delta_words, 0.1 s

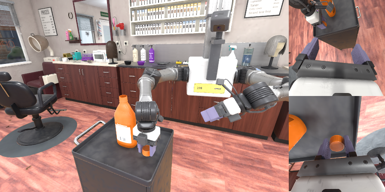R -1 413 463, 0 100 0, 90 0 -43, 39. L 240 281 485, -79 56 25, 54 45 71, 94. Base. Camera 1272, -1 36 93, 100 3 0

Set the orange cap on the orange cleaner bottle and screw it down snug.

R right 17 up 54 away 2 tipaway 0 close 6 L left 2 down 2 near 3 tipaway 1 ccw 2 tipleft 2 B500500500
